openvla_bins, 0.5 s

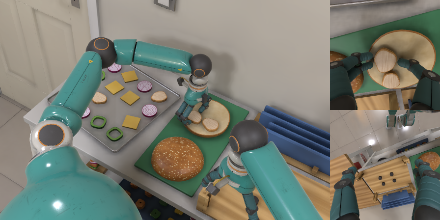R 151 211 1012, -4 67 74, -63 -59 50, 126, tips 0 -75 146, 12 74 147, -12 74 147. L 98 21 1503, -4 66 75, 75 -48 46, 51, tips 0 35 133, 12 -33 135, -12 -33 135. Base. Camera 1168, 4 -67 -74

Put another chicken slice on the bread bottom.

128 128 128 128 128 128 255 128 128 128 128 128 128 128 128 128 120 111 114 128 127 127 116 128 128 128 128 127 128 128 127 128 128 128 128
